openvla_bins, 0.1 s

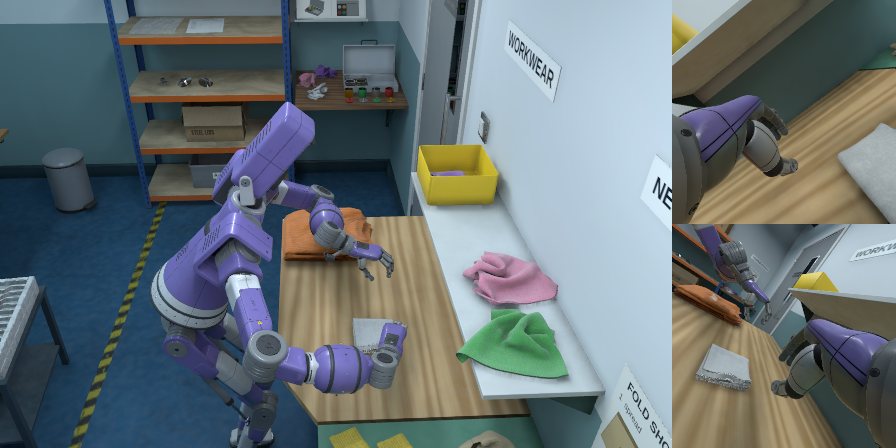R 156 333 1654, 17 38 91, 25 -91 33, 34, tips 15 23 124, 21 71 125, 4 71 125, -13 71 122. L 142 167 1912, 38 79 48, -92 26 29, 42, tips 15 -19 124, 21 -76 125, 4 -75 125, -12 -76 122. Base. Camera 2141, 1 -83 -56

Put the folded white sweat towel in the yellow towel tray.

128 128 128 128 128 128 90 128 128 128 128 128 128 128 128 128 128 128 128 123 138 122 129 124 129 113 128 128 128 128 128 128 128 128 128 128 128 128 128 128 128
